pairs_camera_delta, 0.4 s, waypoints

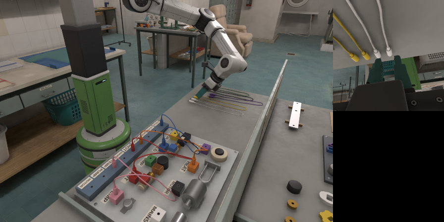R 175 -87 1087, -49 56 67, -52 43 -73, 22. Base. Camera 535, -1 -86 -50

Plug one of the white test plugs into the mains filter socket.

position x=-31 y=+30 z=+37 rotation rx=+7.7 ry=-5.8 rz=+10.7 | base forward=+0 left=+0 turn_left=+0.0
